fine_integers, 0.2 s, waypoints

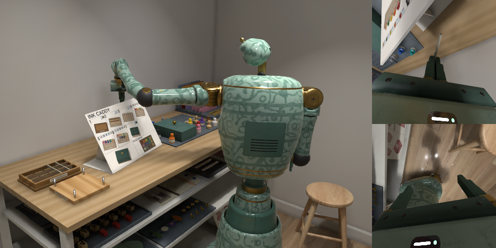R 351 -215 656, 0 0 -100, 0 -100 0, 110. L 256 728 1077, 24 4 -97, -16 99 0, 2. Base. Camera -1545 282 1573, 95 4 -32, 5 -100 2
35057,-21541,65647,31405,-1,-49,11000,25595,72760,107686,-2386,28875,337,181,0,0,0

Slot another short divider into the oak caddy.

35080,-21539,65640,31406,-4,-53,11000,23620,73905,107413,-2987,28918,391,0,8,-15,-2
